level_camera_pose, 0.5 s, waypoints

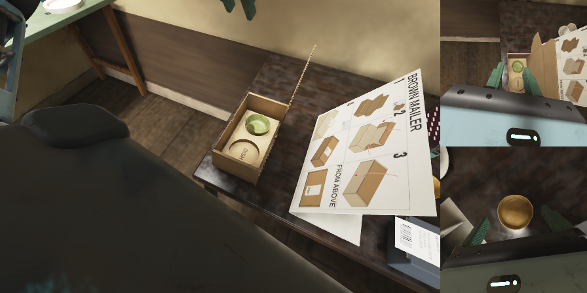R 624 473 220, 24 95 19, 66 -2 -75, 110. L 38 156 423, 38 81 46, 76 1 -65, 40. Base. Head 35 57. Camera 565, 0 84 55, 100 0 0
R656618305524595519566498425110 L509539356538581546576501435040 B500500500 E500500

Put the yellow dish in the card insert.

R656633306524595519566498425110
